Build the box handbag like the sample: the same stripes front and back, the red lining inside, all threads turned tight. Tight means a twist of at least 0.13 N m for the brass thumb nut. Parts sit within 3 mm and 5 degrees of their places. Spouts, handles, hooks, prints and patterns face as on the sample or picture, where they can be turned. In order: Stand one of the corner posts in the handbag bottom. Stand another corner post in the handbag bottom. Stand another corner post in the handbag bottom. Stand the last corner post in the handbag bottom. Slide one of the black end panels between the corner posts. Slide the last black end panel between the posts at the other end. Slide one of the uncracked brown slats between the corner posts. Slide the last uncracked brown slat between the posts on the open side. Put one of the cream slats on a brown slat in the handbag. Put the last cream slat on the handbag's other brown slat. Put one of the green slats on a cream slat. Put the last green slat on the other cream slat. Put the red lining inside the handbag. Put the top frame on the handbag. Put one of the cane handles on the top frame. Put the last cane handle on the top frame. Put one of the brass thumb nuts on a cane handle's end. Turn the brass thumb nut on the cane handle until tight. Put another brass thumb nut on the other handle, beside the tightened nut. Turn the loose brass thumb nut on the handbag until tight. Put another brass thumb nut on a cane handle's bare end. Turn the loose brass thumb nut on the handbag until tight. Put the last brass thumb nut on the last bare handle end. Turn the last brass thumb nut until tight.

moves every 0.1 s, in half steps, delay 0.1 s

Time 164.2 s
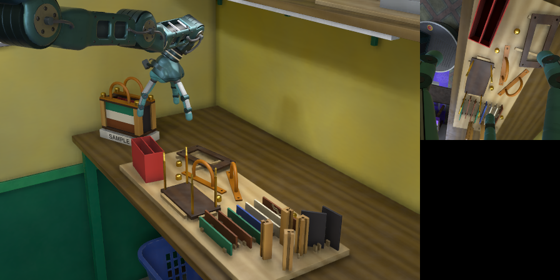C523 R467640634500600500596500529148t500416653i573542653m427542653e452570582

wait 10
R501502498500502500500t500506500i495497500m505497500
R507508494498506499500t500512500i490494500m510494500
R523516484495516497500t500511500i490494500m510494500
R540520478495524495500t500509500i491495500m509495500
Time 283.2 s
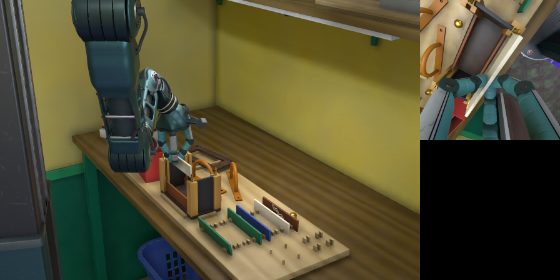C523 R473663596503600501414503448000t500487652i506503651m495503652e454624522

R500510500
R500510500
R500510500
R500510500
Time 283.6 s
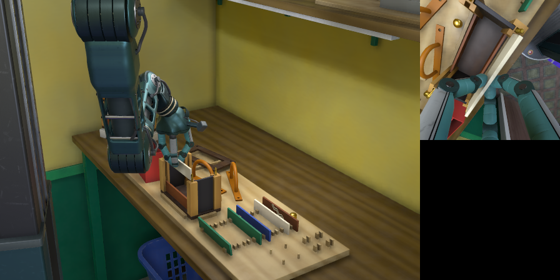C523 R473665596503600501414503448000t500487652i506503651m495503652e454624522

R500510498
R500508498
hold
hold
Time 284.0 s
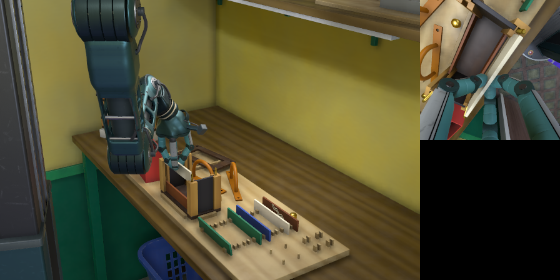C523 R473667595503600501414503448000t500487652i506503651m495503652e454624521

hold
R500504500
R500512500
R500530500
R500546500
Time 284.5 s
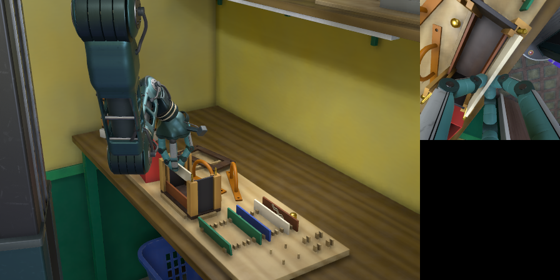C523 R473669596503600501414503448000t500487652i506503651m495503652e454624521

R500554500
R500550500
R500534500
R500518500t500521487i475486479m526485478
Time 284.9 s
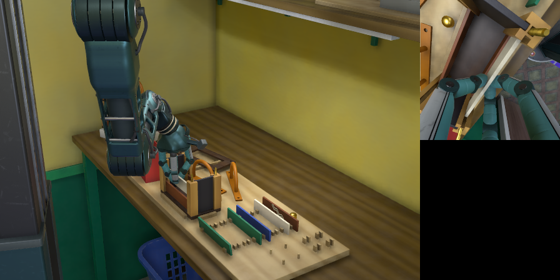C523 R473679596503600501414503448000t500487652i506503651m495503652e454625520

R500506500500502500500t500508496i491495494m510494494
R500504500t500499500i501500500m499500500
Rt500499500
Rt500499500i501501500m499501500
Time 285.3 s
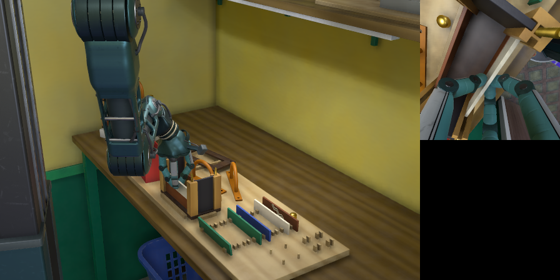C523 R473681596503600501414503449004t500485652i507504652m493504653e454624520

Rt500499499i501501499m498501499
Rt500496500i505503500m494503500
Rt500494500i507504501m491505500
Ri507504501
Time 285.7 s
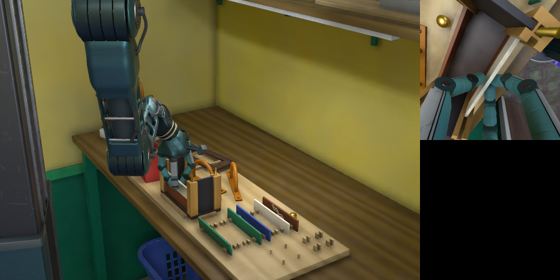C523 R473681596503600501414503449014t500481652i511507652m488507652e454625520

R500498500t500499500m496502500
R500486500t500503500
R502470500t500502500i499500500m501499500
R507442496t500499500i499500500m501500500
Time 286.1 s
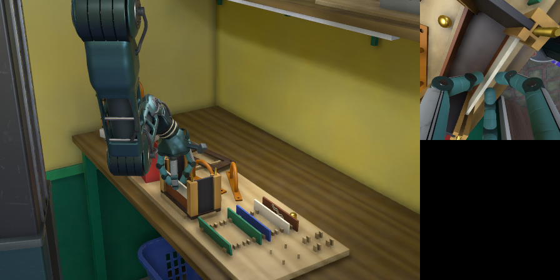C523 R473678596503600501414503449020t500481652i515509652m484509652e454624520

R519420493t500505498i491495496m509495496
R542416485t500502500i499500500m501500500
R564428476500500500500t500503499i495497498m505497498
R583454469501500498500t500510496i487493493m513493493
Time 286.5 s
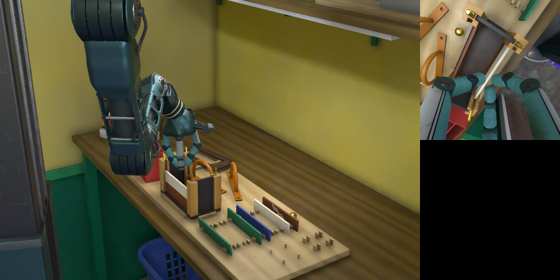C523 R482661593503600501414503449012t500483651i511506651m489507651e457624520

R595480466t500499501i501501501m499501501
R600494465t500504499i496498498m504498498
R602498464t500495503i508504503m493504503
R600506465501500498500
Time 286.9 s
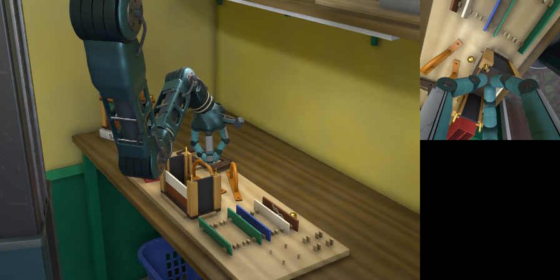C523 R503659585503600502414504449005t500487651i508505650m492505649e463625517

R598514465
R593532467501500498500
R587548470
R579564470501500498500
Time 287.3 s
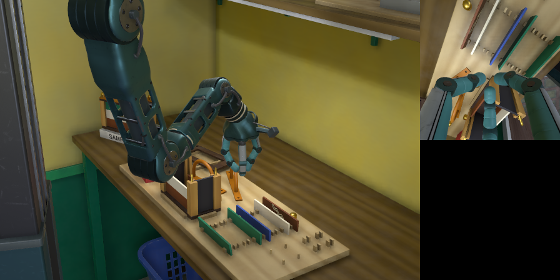C523 R523665578504600503414505449016t500483652i514508652m486508652e469625515

R572570474
R559576479501500498500m499500501
R544574485
R525556492
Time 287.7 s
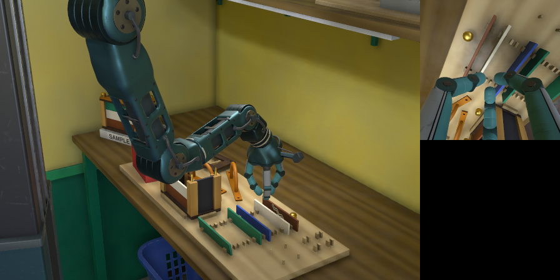C523 R536681573505600503414506449016t500483652i514508652m486508653e473624514

R510530498
R500512500
hold
hold
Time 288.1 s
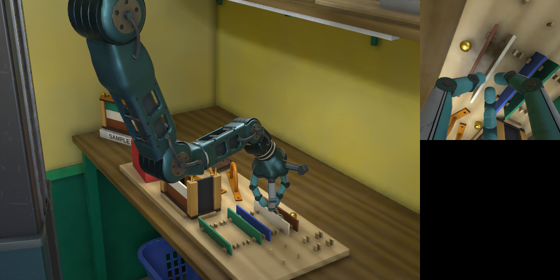C523 R537685573505600504414507449017t500483652i514508652m485508653e474624514

hold
R500506502
R502516501
R502528501500500498500
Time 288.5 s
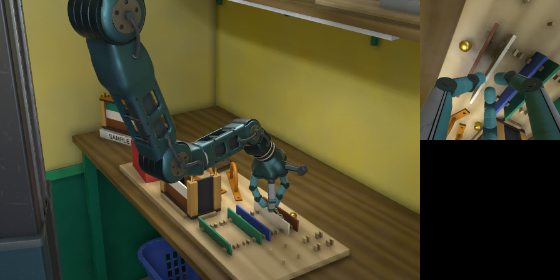C523 R537687573505600504414506449017t500483652i514508652m485508653e474624514

R500536502t500503500i499499501m503498500
R500530502t500505500i497498501m505497500
R500520500t500505500i496498500
R500510498t500505500i495497500m505497500
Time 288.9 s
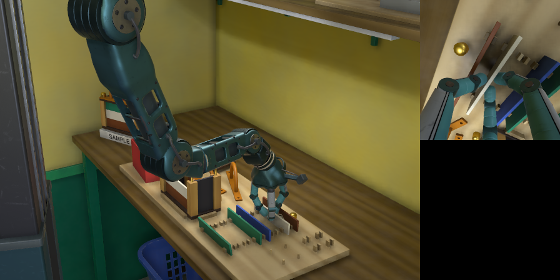C523 R538692573506600504414507449010t500487653i512507653m489506653e475623515

R497506497t500499500i495497500m505497500
Rt500499499i495497499m506497499
Ri494496499m506496499
Rt500508497i492495495m509495495
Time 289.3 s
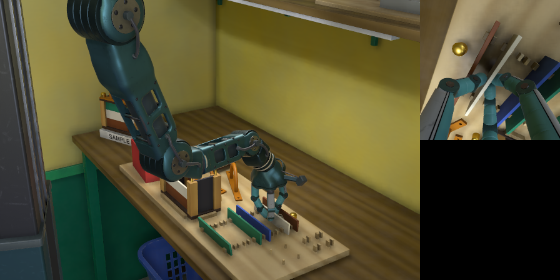C523 R537693573507600504414508449006t500485653i508505653m492505654e474623515

Rt500519491i480488485m521488484
Rt500528483i469482472m532482471
Rt500530480i467481469m534480467
R500498500m533481468
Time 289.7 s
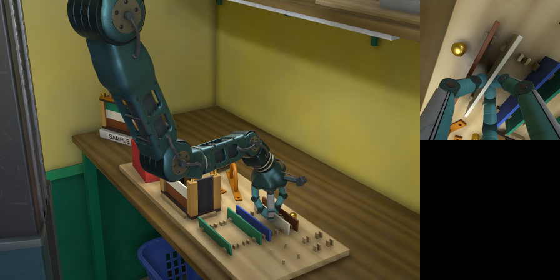C523 R537693573506600503414507449001t500487652i506503651m494503652e474623515

R500486500
R499468502
R493438506
R482414511
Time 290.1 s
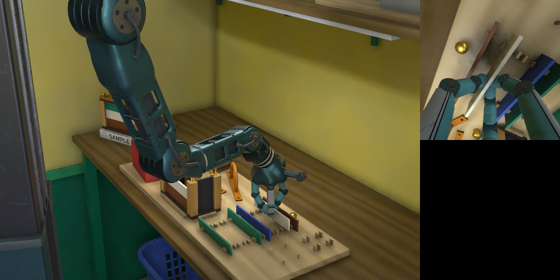C523 R537686574506600504414507449000t500488652i506503651m494503652e473624514

R464408521
R449412533
R440416542
R435420545
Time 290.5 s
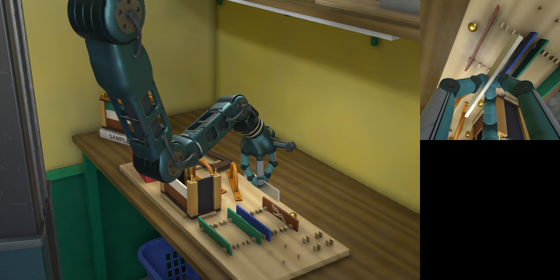C523 R527667580507600504414508449000t500488652i506503651m494503652e470624516

R430430548
R424440552
R419462555
R412484559
